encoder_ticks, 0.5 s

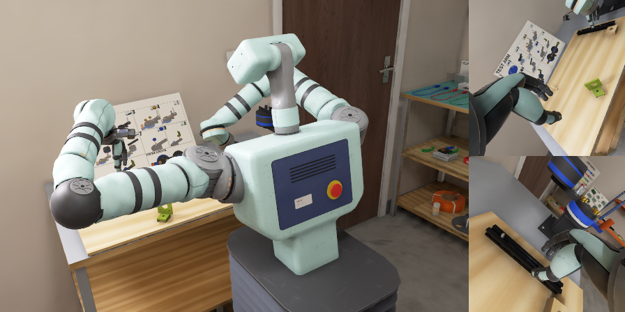R joints 123 28 -110 99 -117 116 -41, 468 -75 62, 13 -3 -99, 3 -100 4, 36, tips 13 15 105, 20 63 105, 5 64 105. L joints 117 134 -84 135 136 -78 24, 341 360 229, 0 -1 -100, -91 42 0, 32, tips 12 -17 105, 20 -62 106, 6 -62 105. Torso joints 192. Base. Camera -696 574 692, 80 -44 -41, -50 -86 -5
3450,2366,801,3169,719,3362,1577,36,13,15,105,20,63,105,5,64,105,3385,3572,1090,3583,3599,1162,2326,32,12,-17,105,20,-62,106,6,-62,105,192,0,0,2048

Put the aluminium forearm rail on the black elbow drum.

3434,2373,806,3108,774,3371,1487,36,13,15,105,20,63,105,5,64,105,3385,3572,1090,3584,3600,1162,2326,33,12,-16,105,20,-62,106,5,-62,105,192,0,0,2048
